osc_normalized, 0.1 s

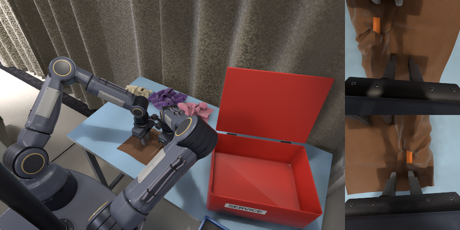R 497 -100 18, 1 5 -100, 100 1 1, 24. L 464 10 18, 0 -5 -100, -100 0 0, 24. Base. Camera -18 -448 868, 59 37 -72, 54 -84 0

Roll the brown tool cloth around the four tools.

[0.001, 0.001, -0.004, -0.001, 0.005, 0.000, 0.57, -0.002, 0.000, -0.005, 0.000, 0.000, 0.000, 0.58, 0.000, 0.000, 0.000]
